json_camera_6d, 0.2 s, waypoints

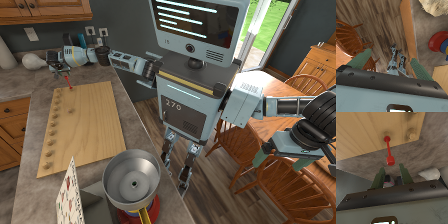R -755 -279 1152, -27 23 94, -93 20 -31, 40. L 320 154 461, -6 72 69, -100 -9 1, 110. Base. Camera 797, 6 -72 -69
{"right": {"position": [-0.755, -0.279, 1.152], "rotation": [0.256, 0.954, -0.157, -0.929, 0.198, -0.312], "gripper": 0.040}, "left": {"position": [0.320, 0.154, 0.461], "rotation": [-0.066, 0.683, -0.727, -0.996, -0.088, 0.007], "gripper": 0.110}, "base": [0.000, 0.000, 0.000]}

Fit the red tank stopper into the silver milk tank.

{"right": {"position": [-0.757, -0.263, 1.167], "rotation": [0.256, 0.954, -0.157, -0.929, 0.197, -0.313], "gripper": 0.040}, "left": {"position": [0.319, 0.154, 0.461], "rotation": [-0.066, 0.684, -0.727, -0.996, -0.088, 0.007], "gripper": 0.110}, "base": [0.000, 0.000, 0.000]}
